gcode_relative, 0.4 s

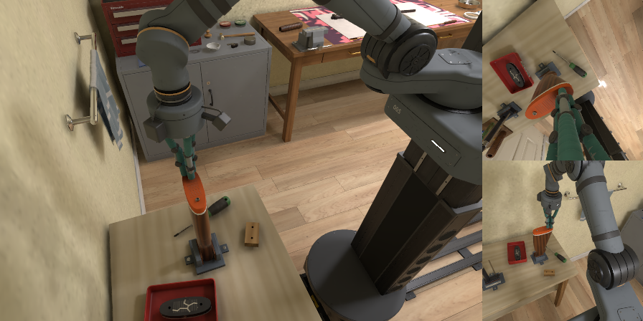R 650 -49 287, 0 0 -100, 21 -98 0, 8. Base. Camera 656 417 777, -19 -68 -71, -96 27 0

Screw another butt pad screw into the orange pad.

G91 G1 X-0.1 Y0.0 Z-0.3 A0.0 B0.0 C-49.2 S0.0
